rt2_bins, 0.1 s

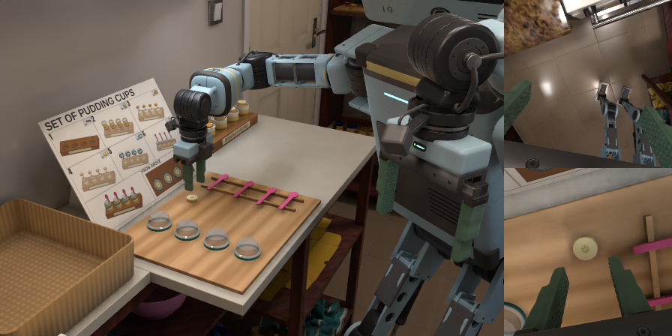R 452 -404 926, -1 -1 -100, -86 -51 1, 42. L 507 362 1225, 0 0 -100, 0 -100 0, 110. Base. Camera 970 736 1560, -47 -77 -43, -86 51 2

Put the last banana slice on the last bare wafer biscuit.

0 129 127 124 128 128 128 158 128 128 128 128 128 128 0 128 128 128
